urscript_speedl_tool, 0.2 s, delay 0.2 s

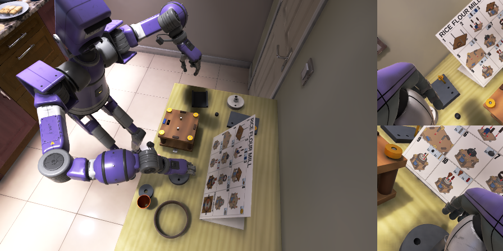R -34 871 337, -1 100 10, 99 0 10, 96, tips 15 -17 120, 21 111 121, 4 112 122, -12 112 118. L 16 624 706, -1 100 1, -89 -1 45, 21, tips 15 -22 124, 15 -72 125, 7 -44 74, -10 -40 66. Base. Camera 1786, 1 83 55, 100 -1 0

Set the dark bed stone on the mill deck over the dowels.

speedl(in_tool([-0.002, 0.001, 0.043, 0.00, 0.00, 0.00]), a=5) # right
rq_move(0) # right
set_thumb([0.000, 0.000, 0.000]) # right
set_index([0.000, 0.000, 0.000]) # right
set_middle([0.000, 0.000, 0.000]) # right
set_ring([0.000, 0.000, 0.000]) # right
speedl(in_tool([0.000, 0.000, 0.000, 0.00, 0.00, 0.00]), a=5) # left
rq_move(200) # left
set_thumb([0.000, 0.000, 0.000]) # left
set_index([0.000, 0.000, 0.000]) # left
set_middle([0.000, 0.000, 0.000]) # left
set_ring([0.000, 0.000, 0.000]) # left
set_base([0.000, 0.000, 0.00])
